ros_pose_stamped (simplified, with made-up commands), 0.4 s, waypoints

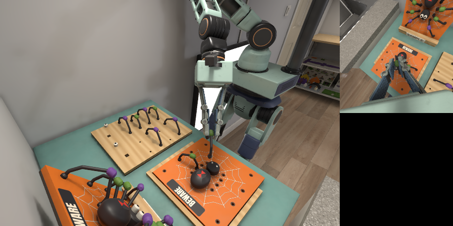R 518 196 167, 37 46 -81, 78 -62 0, 14. Camera 848 439 486, -50 -66 -57, -80 60 2
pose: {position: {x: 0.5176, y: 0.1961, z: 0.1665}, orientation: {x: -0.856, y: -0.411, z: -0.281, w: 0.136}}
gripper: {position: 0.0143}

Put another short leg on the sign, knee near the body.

pose: {position: {x: 0.5128, y: 0.2390, z: 0.1642}, orientation: {x: -0.683, y: -0.616, z: -0.290, w: 0.264}}
gripper: {position: 0.0086}
